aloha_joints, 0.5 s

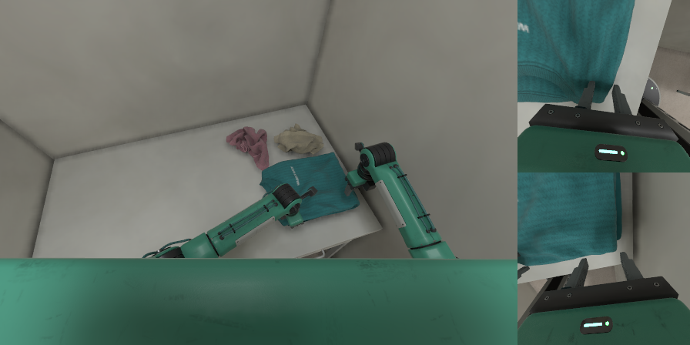R joints 10 28 -14 99 25 -100 -2, 511 -359 995, 2 -8 -100, 30 -95 8, 62. L joints 19 -2 -58 78 19 -76 -17, 437 -136 903, 7 -24 -97, -95 -30 0, 34. Torso joints 940. Base. Head 0 57. Camera 124 -2 1718, 54 0 -84, 0 -100 0
[0.327, -0.031, -1.004, 1.363, 0.334, -1.319, -0.291, 0.31, 0.169, 0.494, -0.243, 1.721, 0.439, -1.753, -0.035, 0.56, 0.940, 0.000, 0.000, 0.000, 0.002, 1.001]

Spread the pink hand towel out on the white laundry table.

[0.328, -0.014, -0.998, 1.443, 0.340, -1.383, -0.277, 0.31, 0.169, 0.494, -0.243, 1.721, 0.439, -1.753, -0.035, 0.56, 0.940, 0.000, 0.000, 0.000, 0.002, 1.001]
